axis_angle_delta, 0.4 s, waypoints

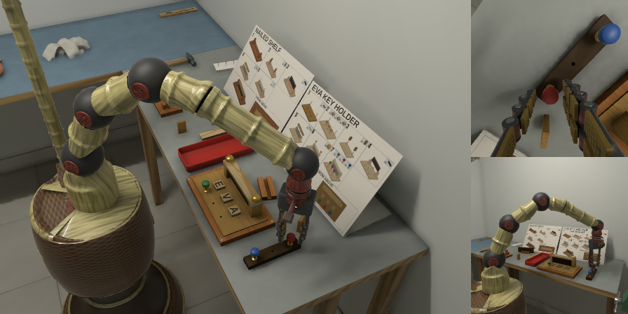R 510 -470 59, 0 1 -100, -71 70 1, 41. Base. Camera 44 -1112 1073, 30 67 -68, 91 -42 0

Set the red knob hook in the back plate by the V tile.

position: 0.0 0.0 0.0; rotation: 0.13 0.22 -0.97 0.2; gripper: 0.1
base: 0.0 0.0 0.0
